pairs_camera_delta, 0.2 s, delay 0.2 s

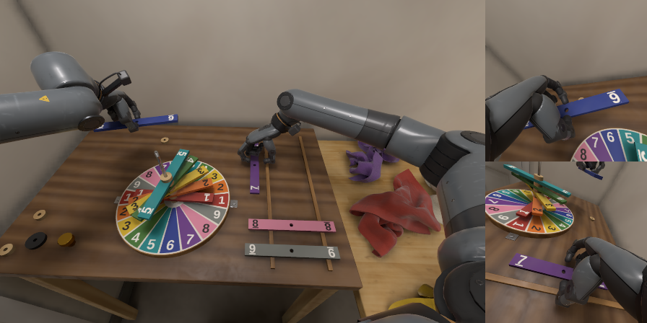R 46 3 695, -3 86 51, -97 -15 20, 23, tips 17 19 108, 26 74 109, 6 44 75, -13 41 67. L -294 -105 596, 26 60 75, 40 65 -65, 12, tips 17 -26 108, 26 -64 110, 6 -45 63, -14 -43 56. Base. Camera 525, 0 -69 -73

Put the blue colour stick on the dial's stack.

R: position x=+0 y=+0 z=+0 grip=-1 thumb thumb_x=+0 thumb_y=+0 thumb_z=+0 index index_x=-1 index_y=+0 index_z=+0 middle middle_x=+0 middle_y=+0 middle_z=+0 ring ring_x=+0 ring_y=+0 ring_z=-1 | L: position x=+41 y=-21 z=-33 rotation rx=+0.0 ry=+17.5 rz=+18.3 grip=-12 thumb thumb_x=+1 thumb_y=-3 thumb_z=-2 index index_x=+0 index_y=+7 index_z=-3 middle middle_x=+0 middle_y=+0 middle_z=+1 ring ring_x=+0 ring_y=+0 ring_z=+0 | base forward=+0 left=+0 turn_left=+0.0
